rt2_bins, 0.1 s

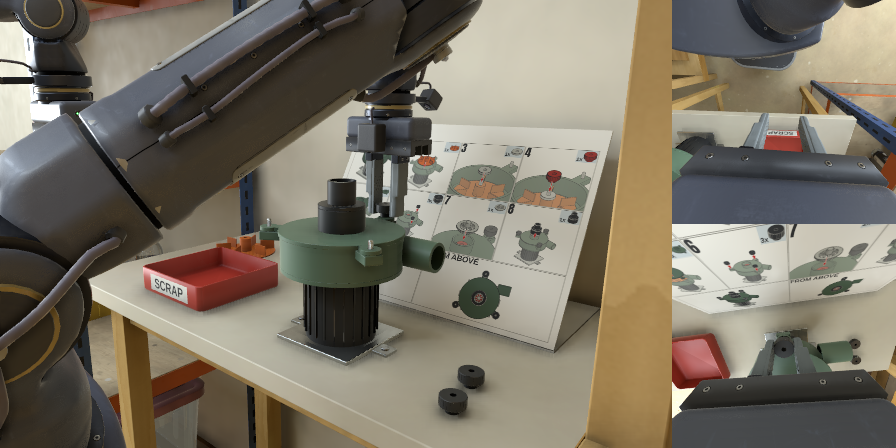R 566 -107 161, 0 0 -100, 1 -100 0, 27. L 255 163 180, 0 0 -100, 0 100 0, 42. Base. Camera -8 -564 304, 70 68 -23, 69 -72 0

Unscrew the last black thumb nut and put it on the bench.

0 128 128 128 128 128 128 170 128 128 128 128 128 128 157 128 128 128
